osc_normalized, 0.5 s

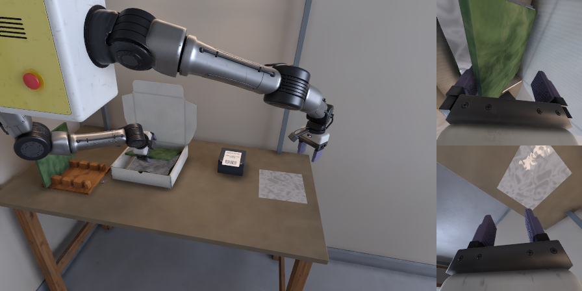R 371 -738 220, 0 0 -100, 69 72 0, 56. L 412 -75 112, 65 -3 -76, 76 -2 65, 94. Base. Camera -574 -512 792, 84 11 -53, 16 -99 5

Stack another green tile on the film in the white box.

[0.000, 0.000, 0.000, 0.000, 0.000, 0.000, -0.19, -0.075, 0.000, -0.221, 0.011, 0.076, 0.001, -1.00, 0.000, 0.000, 0.000]
